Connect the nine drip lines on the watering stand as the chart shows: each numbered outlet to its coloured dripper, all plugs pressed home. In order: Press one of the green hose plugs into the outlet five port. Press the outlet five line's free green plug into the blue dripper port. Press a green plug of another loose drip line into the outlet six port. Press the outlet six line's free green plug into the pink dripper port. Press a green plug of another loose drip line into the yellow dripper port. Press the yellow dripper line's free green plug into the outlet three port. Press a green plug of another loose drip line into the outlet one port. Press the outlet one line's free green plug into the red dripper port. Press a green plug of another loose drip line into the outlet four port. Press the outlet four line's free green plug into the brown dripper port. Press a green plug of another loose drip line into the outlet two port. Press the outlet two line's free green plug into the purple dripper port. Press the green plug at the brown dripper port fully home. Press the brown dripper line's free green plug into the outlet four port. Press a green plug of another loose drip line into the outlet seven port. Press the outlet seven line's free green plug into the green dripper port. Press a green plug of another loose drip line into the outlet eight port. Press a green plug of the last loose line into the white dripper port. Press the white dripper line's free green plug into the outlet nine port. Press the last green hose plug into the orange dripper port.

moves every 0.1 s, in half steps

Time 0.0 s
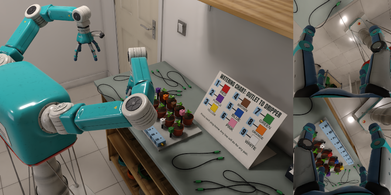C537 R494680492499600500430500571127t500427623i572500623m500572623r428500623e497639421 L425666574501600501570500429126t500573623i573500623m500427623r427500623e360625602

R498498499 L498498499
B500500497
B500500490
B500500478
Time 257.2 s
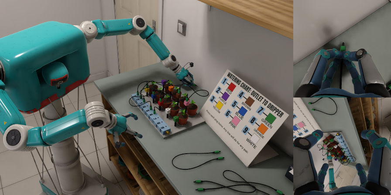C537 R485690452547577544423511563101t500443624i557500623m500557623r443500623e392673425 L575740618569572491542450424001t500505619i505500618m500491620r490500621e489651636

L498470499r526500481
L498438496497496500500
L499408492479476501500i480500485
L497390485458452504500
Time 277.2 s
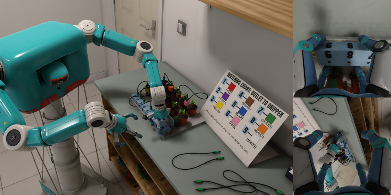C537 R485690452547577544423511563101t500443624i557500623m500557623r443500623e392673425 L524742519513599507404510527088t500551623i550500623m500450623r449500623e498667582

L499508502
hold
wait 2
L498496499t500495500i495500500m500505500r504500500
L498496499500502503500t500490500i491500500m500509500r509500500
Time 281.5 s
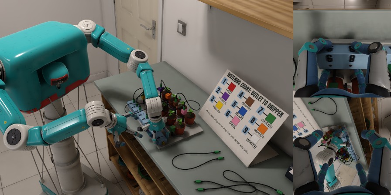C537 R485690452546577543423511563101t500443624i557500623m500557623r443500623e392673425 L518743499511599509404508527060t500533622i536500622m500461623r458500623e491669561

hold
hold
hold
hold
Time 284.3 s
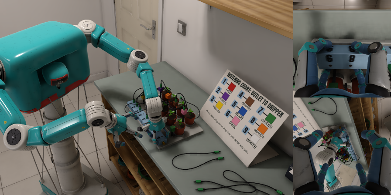C537 R485690452546577543423511563101t500443624i557500623m500557623r443500623e392673425 L518743499511599509404508527060t500533622i536500622m500461623r458500623e491669561

hold
hold
hold
hold
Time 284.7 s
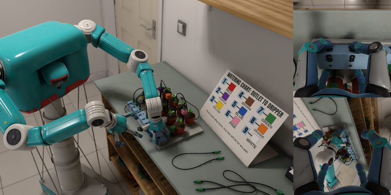C537 R485690452546577543423511563101t500443624i557500623m500557623r443500623e392673425 L518743499511599509404508527060t500533622i536500622m500461623r458500623e491669561

hold
hold
hold
hold
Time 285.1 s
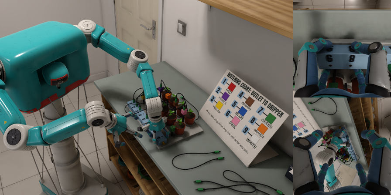C537 R485690452546577543423511563101t500443624i557500623m500557623r443500623e392673425 L518743499511599508404508527060t500533622i536500622m500461623r458500623e491669561

hold
hold
hold
hold
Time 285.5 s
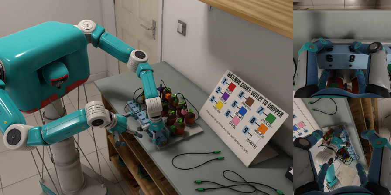C537 R485690452546577543423511563101t500443624i557500623m500557623r443500623e392673425 L518743499511599508404508527060t500533622i536500622m500461623r458500623e491669561

hold
hold
hold
hold
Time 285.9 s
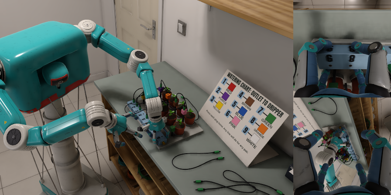C537 R485690452546577543423511563101t500443624i557500623m500557623r443500623e392673425 L518743499511599508404508527060t500533622i536500622m500461623r458500623e491669561

hold
L482494472496494499500
L477494465496492499500
L472494461496492499500
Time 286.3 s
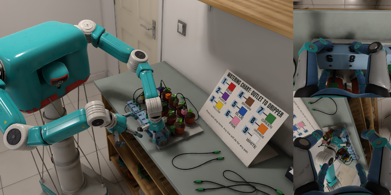C537 R486690452546577543423511563101t500443624i557500623m500557623r443500623e392673425 L517743499511599509404508527059t500533621i535500622m500460623r457500623e491670560

L470494457496490499500t500485495i472500490m500533488r535500488
L469494459t500485495i472500489m500534487r536500487
L472494464t500485495i472500489r537500487
L476494470t500486495
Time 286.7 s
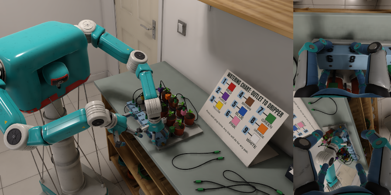C537 R486690452546577543423511563101t500443624i557500623m500557623r443500623e392673425 L517743498511599509404509526059t500532621i535500622m500460623r456500623e490670559

L480494473t500489497i479500494m500526493r528500493
L484494479t500496499i492500499m500509499r510500499
L487494481t500501500i501500500m500499500r499500500
Lt500502500i502500500m500498500r498500500
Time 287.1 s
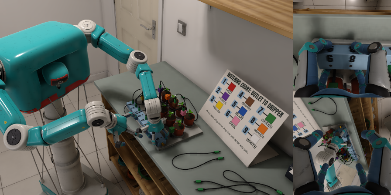C537 R486690452546577544423511563101t500443624i557500623m500557623r443500623e392673425 L516743497511599508404509525061t500533622i536500622m500459623r454500624e490670559

Lt500503500i503500500m500497500r498500500
Lt500504500i504500500m500498500r499500500
Lt500512501i510500501m500493500r496500500
L485496496t500512501i510500500m500493499
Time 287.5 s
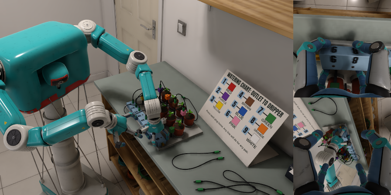C537 R486690452546577544423511563101t500443624i557500623m500557623r443500623e392673425 L516742495512599507403510523072t500538622i540500622m500453624r447500624e490670558

Li508500500m500494499r498500499
Li504500500
L490496500t500502501m500500499
L490486500m500504501r503500500
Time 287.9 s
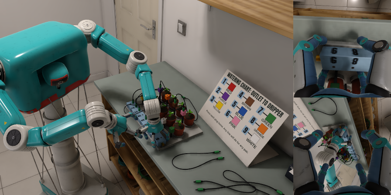C537 R486690452546577544423511563101t500443624i557500623m500557623r443500623e392673425 L516742495512599507403510523087t500547623i548500623m500447623r442500623e490670558

L492472501m500504500r504500500e509482502
L493456499r505500500
L493444496m500504500r506500500
L497442500
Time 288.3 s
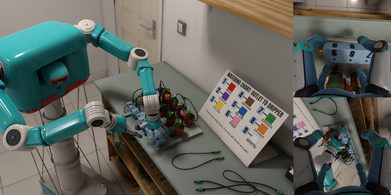C537 R485690452546577544423511563101t500443624i557500623m500557623r443500623e392673425 L515735495511599507403509523084t500548623i548500623m500451623r446500623e492665560

L500442503m500501501r503500501
L499454502r504500500
L499468502r504500500
L497484500
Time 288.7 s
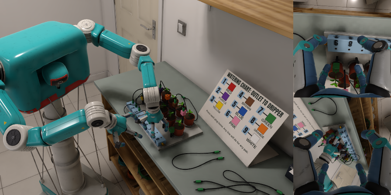C537 R485690452546577544423511563101t500443624i557500623m500557623r443500623e392673425 L515725495511599507403509522083t500548623i548500623m500452624r450500623e494661561

hold
Lm500500499
hold
R499494502 L500492503t500497500i495500501m500503500r505500501
